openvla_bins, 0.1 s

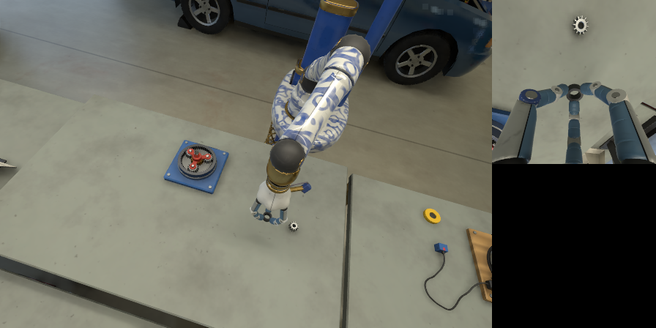R 62 149 727, -11 66 74, -26 70 -66, 21, tips 0 -18 146, 18 9 146, -15 9 146. Base. Camera 774, 11 -56 -82

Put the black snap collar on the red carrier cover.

114 115 132 128 128 128 12 128 128 128 128 128 128 128 128 128 128 128 128
